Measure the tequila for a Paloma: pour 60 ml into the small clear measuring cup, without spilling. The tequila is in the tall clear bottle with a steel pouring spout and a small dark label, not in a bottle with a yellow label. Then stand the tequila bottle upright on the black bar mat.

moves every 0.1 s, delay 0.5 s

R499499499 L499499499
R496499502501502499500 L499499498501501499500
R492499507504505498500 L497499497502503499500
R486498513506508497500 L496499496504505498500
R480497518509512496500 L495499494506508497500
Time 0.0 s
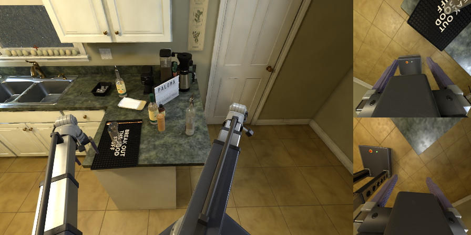C543 R565679388500600500569500573080e554617365 L389679368500600500568500573080e399617345

R478496520510514495500 L494498493507509497500
R479495520510514496500 L493498493507509497500
R479494521511514496500 L494497493507509497500
R480493522511514496500 L494497494507509498500
R480492521511514496500 L494496494507508499500
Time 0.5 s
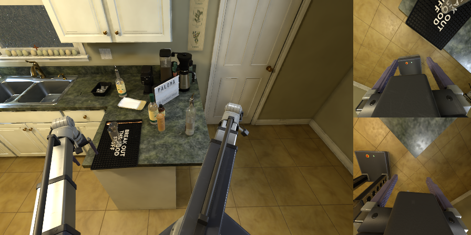C543 R560679392504600506575493566080e550617365 L388679367503600504572495569080e397617343

R480491521512514497500 L493496494508508499500
R480490520512513497500 L493495493508508499500
R480490520512513497500 L494495493508508499500
R480489521512513497500 L494495493508508500500
R481488521512513498500 L494494493509508501500
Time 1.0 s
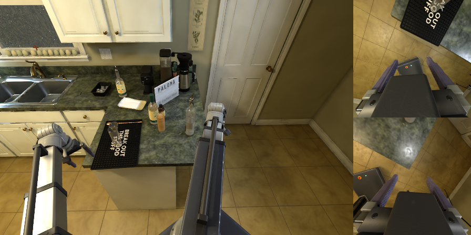C543 R550677404516596523588476541080e535617365 L385678364509598516582484554080e392617333

R481487521513513499500 L493493493509508501500
R480486522513513499500 L493493493509508501500
R480485522513513498500 L493493493509507502500
R480484521513513499500 L493492493509507502500
R480484521514512499500 L493492493509507503500
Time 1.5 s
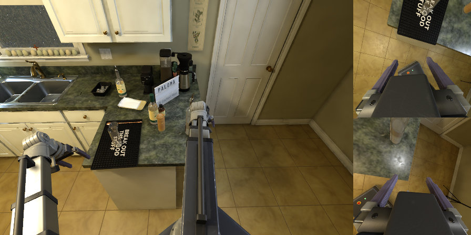C543 R539672415528588537593465512080e521617366 L382676361513595529589476538080e388617322

R481483521514512499500 L492491493509506503500
R482483520514512499500 L493491493509506503500
R482482520514512499500 L492491493509506504500
R483482520514512499500 L492491492509506505500
R484482520514512500500 L492490492509505505500
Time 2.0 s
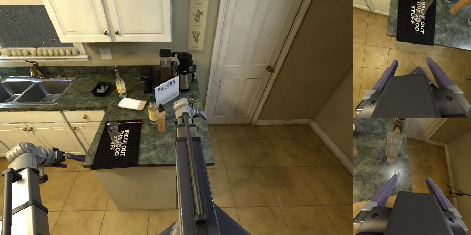C543 R529665427541577549591464480080e507617371 L379673357515589543594474521080e384617311

R484482519514512500500 L492489492509505505500
R484481519514511499500 L492489491509505506500
R485480520514511499500 L491489491509504506500
R486480519515511499500 L491488491509504506500
R486480519515511499500 L491488491509504507500
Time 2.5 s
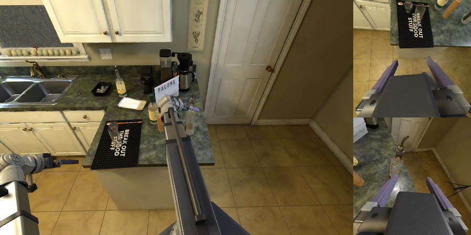C543 R519656438554563556583472452080e492617378 L374668354514582555598479506080e382617301

R486480518515511500500 L491488490509503507500
R488483516513510500500 L492490491507503506500
R491487512509508499500 L494492493506502505500
R494491507506505499500 L496494496504501503500
hold
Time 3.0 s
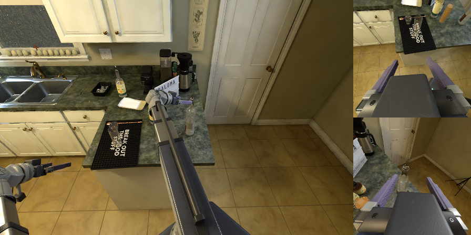C543 R511647449566548558570487430080e479617388 L370663349511573567599490495080e381617290

L500498499500500501500
hold
hold
hold
hold
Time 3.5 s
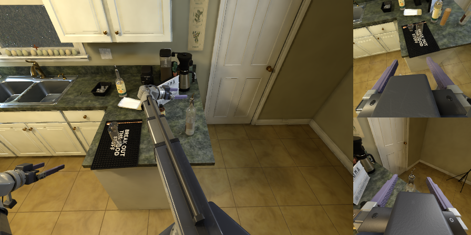C543 R506640456575537555560500420080e468617397 L367659346507567574600500491080e381617282

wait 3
R500501499 L500501500
R500505499e501506499 L500505500e500506501
R500510499e501511500 L500510499e500511500
R500514499e500515500 L500515499e500515500
R500518499e500519500 L500519499e500519500
R500522500e501521500 L500522499e500521501
